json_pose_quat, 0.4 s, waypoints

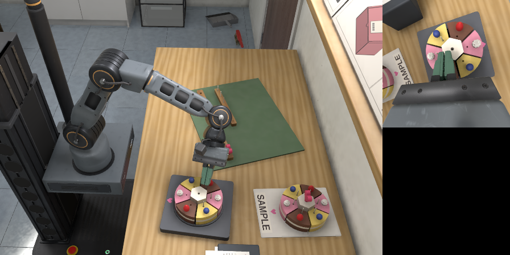R 484 -233 109, -16 -69 -71, -97 22 0, 1. Base. Camera 467 -886 1002, -3 70 -72, 100 4 0
{"arm": {"position": [0.484, -0.233, 0.109], "rotation": [0.299, 0.575, -0.723, 0.239], "gripper": 0.001}, "base": [0.000, 0.000, 0.000]}

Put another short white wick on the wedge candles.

{"arm": {"position": [0.484, -0.233, 0.100], "rotation": [0.300, 0.574, -0.723, 0.240], "gripper": 0.000}}
